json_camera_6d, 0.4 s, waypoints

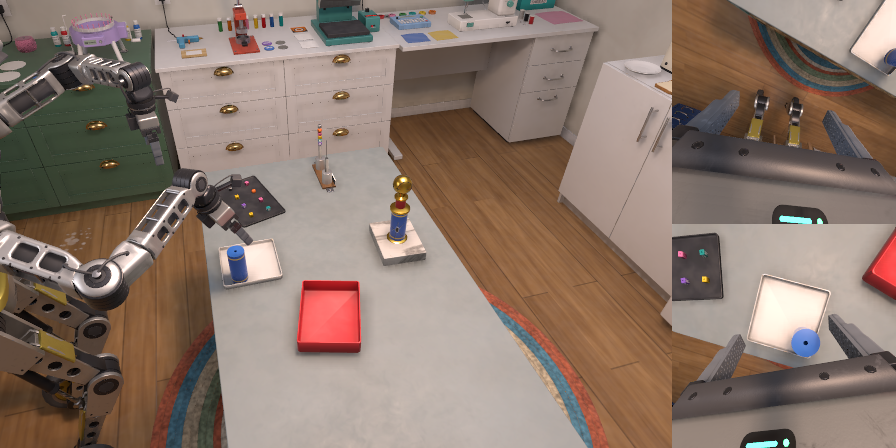R -264 13 1294, 32 51 80, 68 47 -57, 110. L -497 -202 1362, 0 77 64, 47 56 -68, 110. Base. Camera 1787, 0 -77 -64
{"right": {"position": [-0.264, 0.013, 1.294], "rotation": [0.661, -0.723, 0.199, 0.681, 0.466, -0.565], "gripper": 0.110}, "left": {"position": [-0.497, -0.202, 1.362], "rotation": [0.882, -0.299, 0.364, 0.471, 0.563, -0.679], "gripper": 0.110}, "base": [0.000, 0.000, 0.000]}

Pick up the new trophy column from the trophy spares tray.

{"right": {"position": [-0.267, 0.027, 1.287], "rotation": [0.661, -0.723, 0.199, 0.681, 0.466, -0.565], "gripper": 0.076}, "left": {"position": [-0.497, -0.202, 1.362], "rotation": [0.882, -0.299, 0.364, 0.471, 0.563, -0.679], "gripper": 0.110}, "base": [0.000, 0.000, 0.000]}
